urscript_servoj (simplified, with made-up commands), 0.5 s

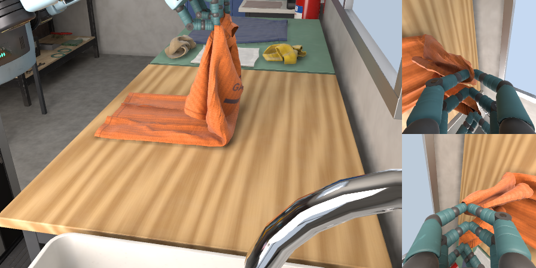R joints 111 9 -89 47 -97 67 28, 721 -57 1129, 68 15 -72, -70 -15 -70, 0, tips 19 -10 129, 19 4 127, -19 5 127, -19 -5 127. L joints 113 9 -94 45 -93 66 28, 724 59 1127, 68 -14 -72, 70 -15 70, 0, tips 19 11 129, 19 -6 127, -19 -5 127, -19 5 127. Torso joints 604. Base. Camera 886 -979 1335, -18 86 -47, 98 20 -1
right: servoj([1.9440, 0.1595, -1.5598, 0.8121, -1.6998, 1.1781, 0.4961])
right: rq_move(255)
right: set_thumb([0.019, -0.010, 0.129])
right: set_index([0.019, 0.004, 0.127])
right: set_middle([-0.019, 0.005, 0.127])
right: set_ring([-0.019, -0.005, 0.127])
left: servoj([1.9733, 0.1512, -1.6384, 0.7930, -1.6280, 1.1479, 0.4841])
left: rq_move(255)
left: set_thumb([0.019, 0.011, 0.129])
left: set_index([0.019, -0.006, 0.127])
left: set_middle([-0.019, -0.005, 0.127])
left: set_ring([-0.019, 0.005, 0.127])
set_torso([0.604])
set_base([0.000, 0.000, 0.0000])

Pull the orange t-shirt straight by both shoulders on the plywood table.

right: servoj([1.9368, 0.1427, -1.5583, 0.7769, -1.6956, 1.1739, 0.4765])
right: set_thumb([0.019, 0.012, 0.117])
right: set_index([0.019, -0.022, 0.108])
right: set_middle([-0.019, -0.022, 0.107])
right: set_ring([-0.019, 0.022, 0.107])
left: servoj([1.9639, 0.1282, -1.6343, 0.7456, -1.6192, 1.1491, 0.4575])
left: set_thumb([0.018, -0.012, 0.117])
left: set_index([0.019, 0.023, 0.107])
left: set_middle([-0.019, 0.022, 0.108])
left: set_ring([-0.019, -0.022, 0.108])
set_base([0.012, 0.000, 0.0000])
